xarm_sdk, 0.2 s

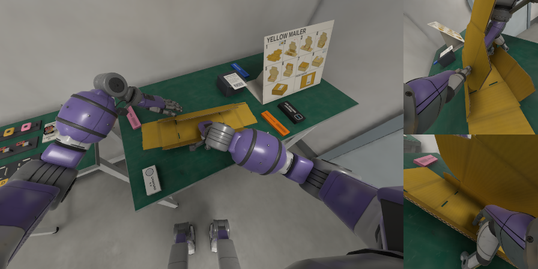R 436 -35 791, 1 1 -100, 98 17 1, 45, tips 15 8 118, 15 93 119, 6 44 74, -10 40 66. L 516 152 849, -3 7 -100, -40 91 8, 28, tips 55 -105 72, 27 -143 96, 5 -153 102, -18 -145 97. Base. Head -4 59. Camera 146 -5 1316, 52 -4 -86, -7 -100 0
right.set_servo_cartesian([436.4, -35.1, 790.9, 179.6, -0.4, 100.1])
right.set_gripper_position(401)
right.move_thumb(15.0, 7.9, 117.7)
right.move_index(14.7, 92.7, 119.0)
right.move_middle(6.5, 43.7, 73.8)
right.move_ring(-9.9, 40.2, 66.1)
left.set_servo_cartesian([516.2, 152.4, 848.7, 175.6, -0.2, -156.1])
left.set_gripper_position(248)
left.move_thumb(55.5, -105.2, 72.3)
left.move_index(26.6, -143.4, 96.5)
left.move_middle(4.6, -152.9, 102.4)
left.move_ring(-17.7, -144.8, 97.5)
base.move(0.0, 0.0, 0.0)
head.move(-4.0, 58.9)

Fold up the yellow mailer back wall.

right.set_servo_cartesian([431.2, -36.2, 778.6, 182.5, -0.1, 100.3])
right.set_gripper_position(269)
right.move_thumb(14.8, 7.7, 118.3)
right.move_index(17.8, 80.7, 120.0)
right.move_middle(6.5, 44.0, 73.6)
left.set_servo_cartesian([546.4, 166.0, 852.7, 176.8, -0.2, -157.6])
left.set_gripper_position(265)
left.move_thumb(58.6, -102.8, 73.8)
left.move_index(26.5, -143.4, 96.4)
left.move_middle(4.3, -152.5, 102.1)
